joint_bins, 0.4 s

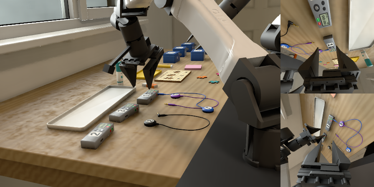R joints 41 -38 149 26 101 -73, 304 -184 961, 64 31 -71, -68 -21 -70, 34. L joints 41 57 50 59 67 -56, 438 -71 849, -8 -44 -89, 99 -17 0, 56. Camera 52 731 1082, 42 -86 -28, -90 -42 -5

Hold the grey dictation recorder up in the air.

128 128 128 128 128 128 114 132 128 143 100 146 169 214
